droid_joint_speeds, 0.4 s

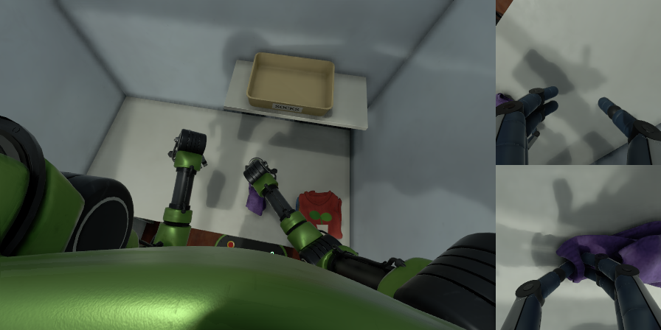R joints -41 3 75 -25 -50 -136, 422 40 19, -7 -1 -100, -99 -15 7, 9, tips 0 -13 146, 12 13 147, -12 13 146. L joints 3 -14 117 -26 -72 -139, 422 283 171, 0 0 -100, 74 67 0, 56, tips 0 37 146, 12 -36 147, -12 -36 147. Torso joints 765. Base. Camera 89 12 967, 39 7 -92, 19 -98 0

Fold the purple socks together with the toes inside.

[0.00, 0.00, 0.00, 0.00, 0.00, 0.00, 1.00, 0.000, 0.015, 0.003, 0.000, -0.017, 0.001, 0.000, 0.006, 0.001, 0.00, 0.00, 0.00, 0.00, 0.00, 0.00, 0.56, 0.000, 0.000, 0.000, 0.000, 0.000, 0.000, 0.000, 0.000, 0.000, 0.000, 0.000, 0.000, 0.000]
